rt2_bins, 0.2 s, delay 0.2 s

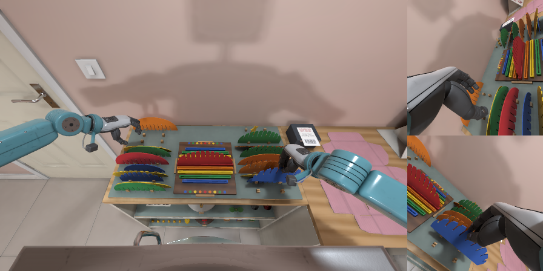R 354 -270 225, 1 0 -100, 100 -1 1, 0, tips 15 39 124, 21 51 125, 4 51 125. L 492 283 215, 10 -9 -99, -75 65 -13, 47, tips 15 -16 124, 21 -78 125, 4 -78 125. Base. Head 0 52. Camera 100 0 725, 62 0 -79, 0 -100 0

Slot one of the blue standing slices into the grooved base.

0 148 155 142 127 125 129 255 128 128 128 128 128 128 128 128 128 128 128 128 128 128 128 130 128 128 128 128 128 128 128 128 128 128 128 128 128 128
